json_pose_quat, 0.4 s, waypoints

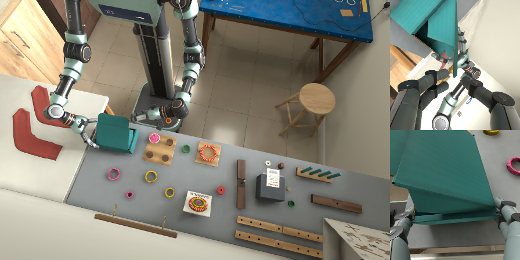R 571 -85 39, 1 67 -74, 100 -2 0, 122, tips 0 -71 146, 12 69 147, -12 68 146. L 497 94 163, 27 -91 -30, 62 -8 78, 19, tips 0 19 145, 12 -18 147, -12 -17 147. Base. Camera 885 445 1131, -38 -5 -92, -21 98 3
{"right": {"position": [0.571, -0.085, 0.039], "rotation": [0.252, -0.666, -0.655, -0.255], "gripper": 0.122, "thumb": [0.000, -0.071, 0.146], "index": [0.012, 0.069, 0.147], "middle": [-0.012, 0.068, 0.146]}, "left": {"position": [0.497, 0.094, 0.163], "rotation": [0.582, 0.727, 0.351, -0.098], "gripper": 0.019, "thumb": [0.000, 0.019, 0.145], "index": [0.012, -0.018, 0.147], "middle": [-0.012, -0.017, 0.147]}, "base": [0.000, 0.000, 0.000]}

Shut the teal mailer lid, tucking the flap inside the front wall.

{"right": {"rotation": [0.249, -0.668, -0.653, -0.257], "gripper": 0.115, "thumb": [0.000, -0.066, 0.147], "index": [0.012, 0.063, 0.148], "middle": [-0.012, 0.063, 0.148]}, "left": {"position": [0.504, 0.062, 0.152], "rotation": [0.579, 0.727, 0.356, -0.095], "gripper": 0.003, "thumb": [0.000, 0.011, 0.145], "index": [0.012, -0.009, 0.147], "middle": [-0.012, -0.008, 0.147]}}
